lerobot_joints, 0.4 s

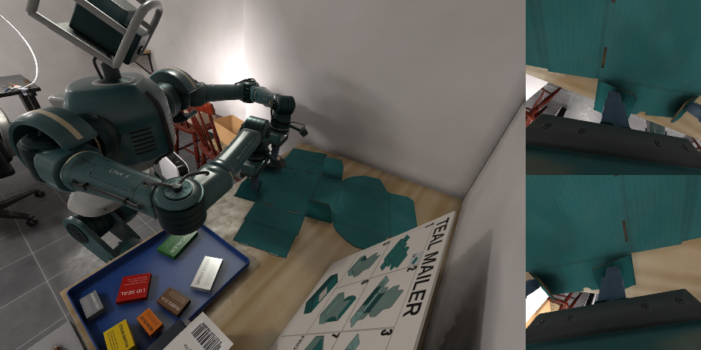R joints 83 8 -83 93 -92 91 90, 391 67 37, -7 11 -99, -10 -99 -10, 0. L joints 76 57 -74 110 -87 96 46, 409 235 37, -11 -10 -99, -11 -99 12, 0. Torso joints 254. Base. Camera 593 -533 512, -23 79 -56, 96 29 1
{"right_j1.pos": 82.6, "right_j2.pos": 7.7, "right_j3.pos": -82.9, "right_j4.pos": 93.0, "right_j5.pos": -92.4, "right_j6.pos": 90.6, "right_j7.pos": 90.4, "right_grip.pos": 0, "left_j1.pos": 75.9, "left_j2.pos": 57.0, "left_j3.pos": -73.8, "left_j4.pos": 110.1, "left_j5.pos": -87.1, "left_j6.pos": 95.7, "left_j7.pos": 46.0, "left_grip.pos": 0, "t1.pos": 254.4, "forward.pos": 0.0, "left.pos": 0.0, "turn_left.pos": 0.0}

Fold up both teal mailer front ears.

{"right_j1.pos": 84.1, "right_j2.pos": 7.7, "right_j3.pos": -82.9, "right_j4.pos": 94.1, "right_j5.pos": -90.9, "right_j6.pos": 93.3, "right_j7.pos": 91.9, "right_grip.pos": 0, "left_j1.pos": 78.5, "left_j2.pos": 55.7, "left_j3.pos": -73.8, "left_j4.pos": 108.4, "left_j5.pos": -88.4, "left_j6.pos": 99.7, "left_j7.pos": 46.1, "left_grip.pos": 36, "t1.pos": 256.0, "forward.pos": 0.0, "left.pos": 0.0, "turn_left.pos": 0.0}
